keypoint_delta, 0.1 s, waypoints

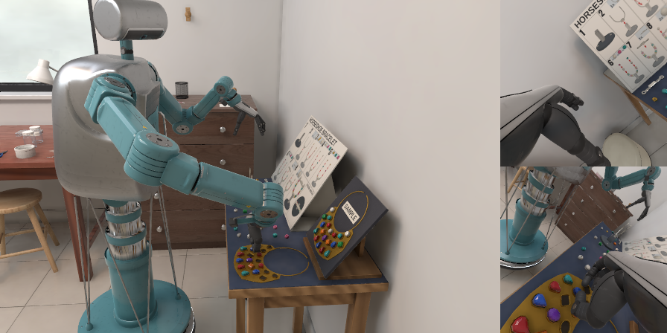R 21 570 853, 0 100 0, -14 0 99, 4, tips 18 33 106, 19 60 108, 6 44 69. L 1 423 1495, 0 100 0, -100 0 -8, 96, tips 15 12 123, 21 -106 124, 4 -106 125. Base. Camera 581, 1 36 93, 100 -2 0

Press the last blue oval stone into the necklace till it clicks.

R500500500499500504501500495t500504500i500496500m500501504 L501500500500500500500501500 B500500500
